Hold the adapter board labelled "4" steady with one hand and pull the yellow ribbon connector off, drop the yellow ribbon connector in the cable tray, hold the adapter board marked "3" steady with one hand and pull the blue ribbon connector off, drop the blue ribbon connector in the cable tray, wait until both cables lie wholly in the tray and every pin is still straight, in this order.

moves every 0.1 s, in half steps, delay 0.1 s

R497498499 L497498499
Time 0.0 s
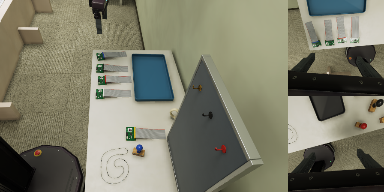C552 R475655246500600500494500400110e415569208 L465628449500600500494500400110e396528455

R499496510502496496500
R502490528503492491500e503492501
R503482548506486487500e506486501
R507476568507480481500
R506474578509478477500
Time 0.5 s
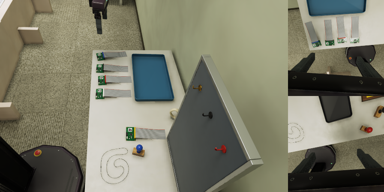C552 R476652254507600503503503400110e415568207 L465628449500600500494500400110e396528455

R508472581511476476500
R508472581509476477500
R508470584509476477500
R508470584511474476500
R508470584511474476500
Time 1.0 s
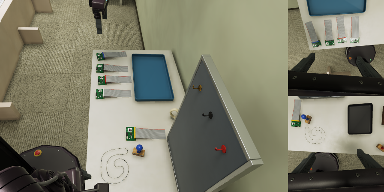C552 R479645277527595516527508404110e416568208 L465628449500600500494500400110e396528455

R507470582511476476500
R506470585511476476500
R505470583511476476500 L496498498
R507470582511476476500
R507468582511476476500
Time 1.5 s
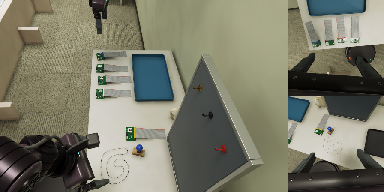C552 R481637301542585532550508414110e420571210 L465628449500600500494500400110e396528455

R505468583511476476500e525506517
R504470582509476477500e529508522
R505470576509476477500
R502474561508482483500
R499482542507488488500
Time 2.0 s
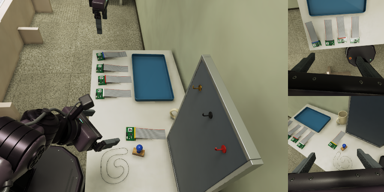C552 R483629323549572549569502428110e427575215 L465628449500600500494500400110e396528455

R498490523504492492500
R499496506
hold
hold
hold
hold
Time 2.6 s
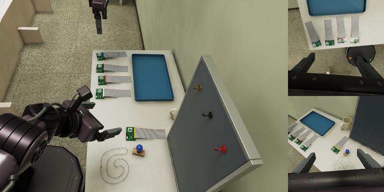C552 R484627328550569553573501431110e428576217 L465628449500600500494500400110e396528455

R496498498
R495498496
hold
R496498498
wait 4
L496500498499498498500
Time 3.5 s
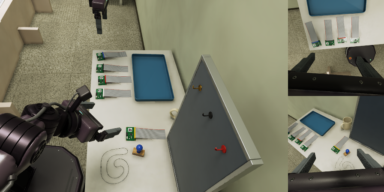C552 R483627328550569553573501431110e428576217 L465628449500600500494500400110e396528455

L496500498496494498500
L497502495496492498500e496518508
L498502494495492496500
L497504492492490496500e488526511
L499506488489488495500e487534513
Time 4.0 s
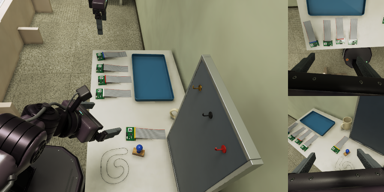C552 R483627328550569553573501431110e428576217 L465629448502600496501496400110e394530457

L502510484488488496500e490536514
L503510479488488496500e492538513
L506512472485488496500e492544513
L511512466485488496500e496548512
L515510461483488497500e505552511
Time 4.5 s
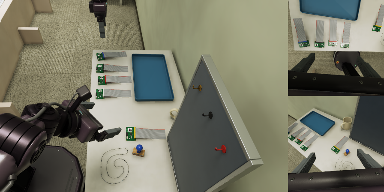C552 R483627328550569553573501431110e428576217 L466632443508598484512483402110e390539460

L520510453483490497500e511552509
L525508447483492497500e513548508
L526506442483494497500e521552506
L528502438484496498500e525548505
L533496435486498497500e534538501
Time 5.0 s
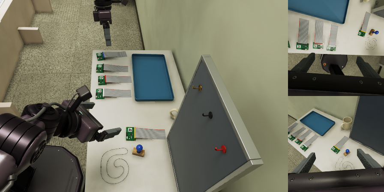C552 R483627328550569553573501431110e428576217 L474635429512594469519467408110e392552462

L532494433487500499500
L535486434489502498500
Re503500501 L533484435491504497500e546524493
L532480436493504497500e545514492
L535472434496506498500e555506490
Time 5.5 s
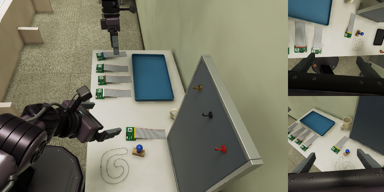C552 R483627327550569553573501431110e428576217 L483633413513590459518458411110e402561461

L531474441499506498500e553504486
L527472451501506497500e547496488
L523474458e542492487
L522472464503504498500e541486485
L518474469505504497500e535482484
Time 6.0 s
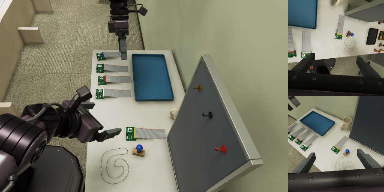C552 R483627327550569553573501431110e428576217 L491626399512590458513457411110e414560458

L517474475505504497500e533480488
L512476478505504497500e527482487
L511478483505502497500e524486486
L508482487506502498500e522484490
L506486491
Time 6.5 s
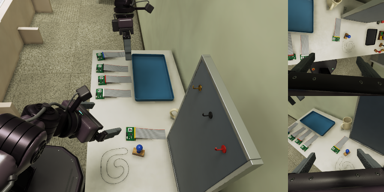C552 R483627327550568553573501431110e428576217 L496620393513592462509461408110e421556455

L503490493502500499500
L499494496502500499500
L498496497
hold
hold
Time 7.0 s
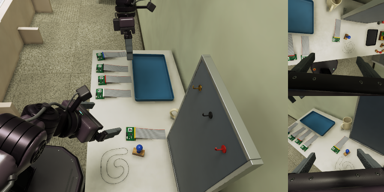C552 R483627327550569553573501431110e428576217 L497618392514592464508463408110e424554454

hold
hold
L496496498
L495496496
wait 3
R499500498 L497500499
R499508498e503506501 L497508499e505506497
R496520498e503518501 L497520499e505518497
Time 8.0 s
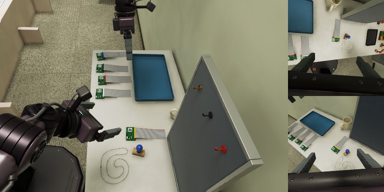C552 R483627327550569553573501431110e428576217 L497618392514592464508463408110e423554454

R496530498e501532502 L498530497e505530497
R499538498e501540502 L498538497e505540497
R499546498e501546502 L497546499e505546497
R497554499e498552501 L497554499e503548498
R497550499e498548501 L497548499e503544498
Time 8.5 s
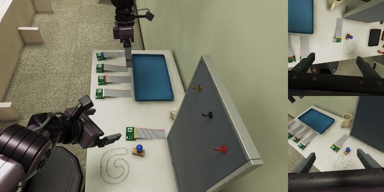C552 R483636327550569553573501431110e428585217 L497628392514592464508463408110e423563454

R497538499e501540502 L496538498e505538497
R496536498e501538502 L496536498e505538497
R498536497e503538501 L498536497e505538497
R499540498e501542502 L499540498e505542497
R497540499e501542502 L499538498e505542497
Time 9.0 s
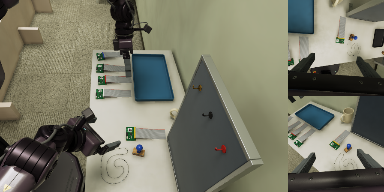C552 R483649327550569553573501431110e428597217 L497640391514592464508463408110e423574454

R497536499e501538502 L497536499e503538498
R499532498e503536501 L497534499e503536498
R498538497e501540502 L497538499e503540498
R496542498e501542502 L496540498e505542497
R497542499e501542502 L498540497e505542497
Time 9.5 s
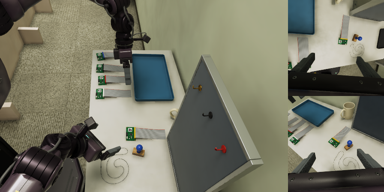C552 R483660327550569553573501431110e428608217 L497651392514592464508463408110e423585454

R499536498e501540502 L499536498e505540497
R499538498e501540502 L497536499e503538498
R497536499e501540502 L497536499e503538498
R497536499e501538502 L497536499e503538498
R499530498e503534501 L497530499e505534497
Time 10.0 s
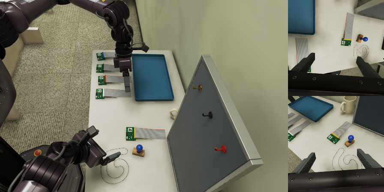C552 R483671327550569553573501431110e428619217 L497662392514592464508463408110e423596454

R499520498e506528501 L499520498e505532497
R496510498e503516501 L498510497
hold
R499498498
hold
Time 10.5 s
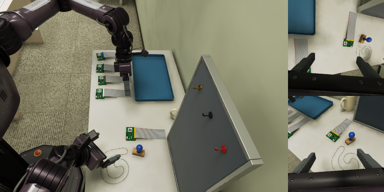C552 R483676327550568553573501431110e428625217 L497667391514592464508463408110e424602454

hold
R507506514500500500476 L505510482504500502491
R517512532500500500460 L512522463508502509476
R528522546499500498460 L522536447514504514500
R536528558499500498460 L529546435518504519462e602480418
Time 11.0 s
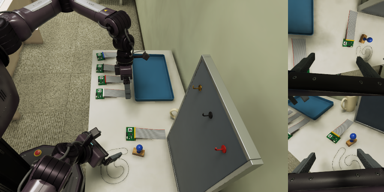C552 R484676330550569553573501431110e432626220 L498668389512593466508465407110e429602451

R536538562500500500460 L535550429519504521500e605466394
R535546561502500499460 L540546430520506520472e603466369
R532550551502500499460 L538546431522506522500e592476350
R525548538500500500460 L535546429520506520500e579494333
R517542525499500498460 L523550434518508517500e557520340
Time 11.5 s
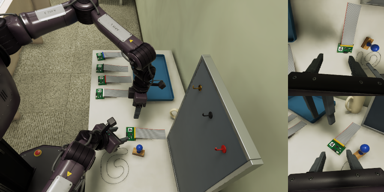C552 R496688347550568553573500431047e442634236 L509683370489598484509485402066e456595421

R510528515501500497468 L507554442517508515500e536532351
R503514508 L491546461514506510500e517524395
L486532478508504504500
L488516493
hold
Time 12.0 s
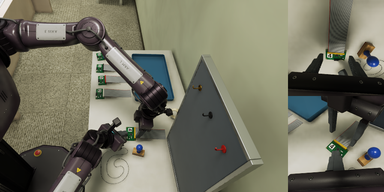C552 R499695351550568553573500431000e444637240 L511696357476597499504500400066e465600390

hold
hold
hold
hold
L495498503
R498498501
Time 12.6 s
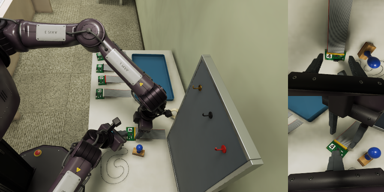C552 R499695351551568553573500431000e444637240 L511696356476597499504500400066e465600390

L497500502
hold
hold
L496498501
R503504508 L496504501
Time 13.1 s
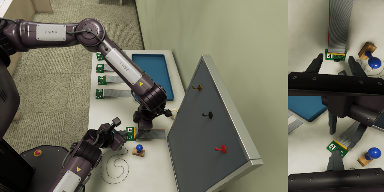C552 R499695351551568553573500431000e444637240 L511697357476597499504500400066e465600390

R512512518 L494518502
R521520524 L491526501
R522524526 L494522502
R517524522 L496516501
R511522517 L494516499
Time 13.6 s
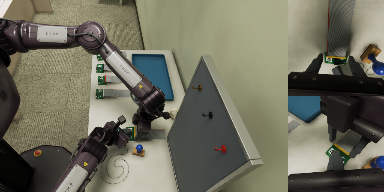C552 R503700357550568553573500431000e446639246 L510702357476597499504500400066e465603390

R506518508 L494514499
R501514502499500503500e505500511 L496512501
R499512498e504498509 L497510502
R498514497498500501500
R495520496497500502500
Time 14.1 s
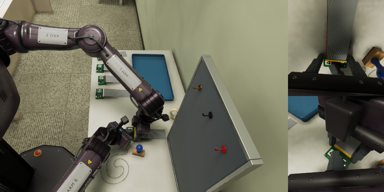C552 R505704359550568553573500431000e447640250 L510705357476597499504500400066e465605390

R492526496494500506500
R492530496 L497500499501500502500
hold
L500498500
hold
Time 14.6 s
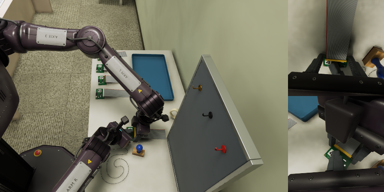C552 R505704359550569553573500431000e447640251 L509705357476597499504500400066e465606388

hold
hold
hold
L501500502
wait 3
R491544494493500507500
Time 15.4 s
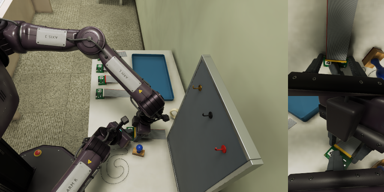C552 R505704359550569553573500431000e447640251 L510705357476597499504500400066e465606388

R490556492489500509500 L501500502499498498460
R489558491 L501502502499498498460
L502502503500500500460
hold
hold
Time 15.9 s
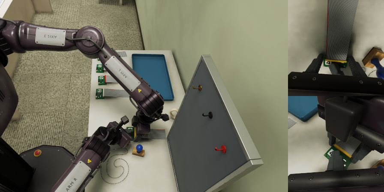C552 R505704359550569552572500431000e447641251 L510705357476597499505500400059e465606388

L499500503498500501460
L499500503498500501490
L499496503500500500490
L501492502500500500490
L501488502
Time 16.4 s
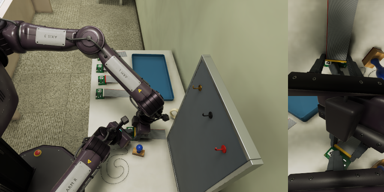C552 R505704359550569553572500431000e447641251 L510705357477597499505500400055e465606388

L501484502
L501478502
L501472502
L501470502
R489556491 L497480502
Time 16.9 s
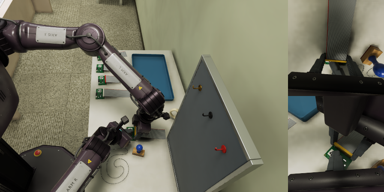C552 R505704359550569552572500431000e447641251 L510701357477597499505500400055e465604389

R491544494493498507500 L498476504500502500500
R492532496494500506500 L499458506501504497500
R495518496497500502500 L492432510500508493500
R496502498498500501500e502496499 L484414516499512488500e483432557
R493484497500500500500e504488495 L482406524499514484500e474428565
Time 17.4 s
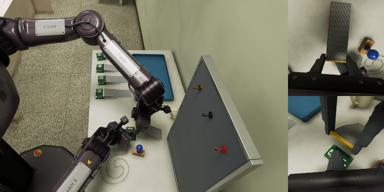C552 R505704359550568553572500431000e446641250 L509689358481598500500500400055e464597395

R490464492 L482406531499516481500e468436567
R480446480 L492412534498516479500e464446562
R469440468 L504424536498514479500e467458548
R468446452 L518450527498512482500
R470456441 L524478518499508488500
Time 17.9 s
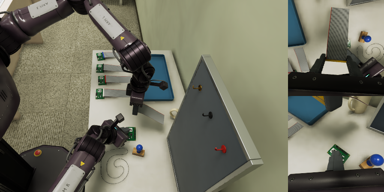C552 R500692354550568553572500431000e446637244 L508665367500600500486500401055e454579414

R480470434 L517494508499504496500
R488480436
R490488449
R492492467e485486474 L496500501
R494496484
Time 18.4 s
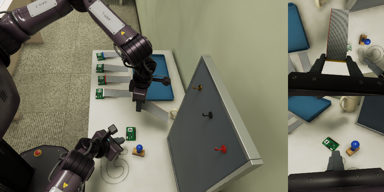C552 R496686338550568553572500431000e438632229 L511664369503600499483500401055e453578416

hold
L498500501
hold
hold
hold
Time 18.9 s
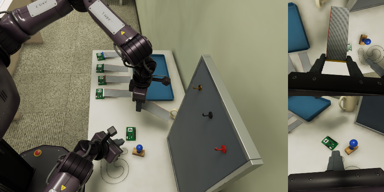C552 R496686337550568553572500431000e437631227 L511664369503600499483500401055e453578416

L496500498
hold
hold
hold
hold
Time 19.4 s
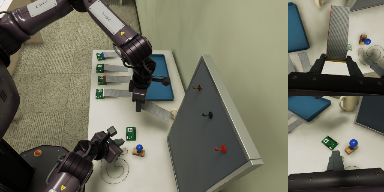C552 R496686337550568553572500431000e437631227 L511664369503600499483500401055e453578416

B500501501
B501503502
B501505502
B502506503
B502507504
